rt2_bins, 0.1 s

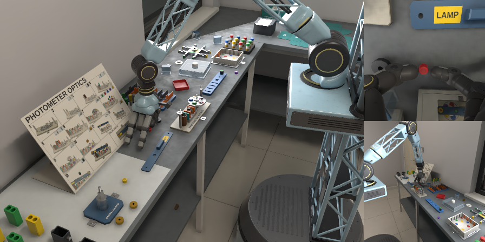R 698 180 11, 0 0 -100, 16 99 0, 19, tips 0 -22 158, 30 124 157, 0 20 160, -30 123 159. Base. Camera 255 1297 888, 22 -79 -58, -97 -25 -1

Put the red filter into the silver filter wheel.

0 128 128 128 128 128 128 226 128 128 128 128 128 128 128 127 129 128 128 128 128 128 128
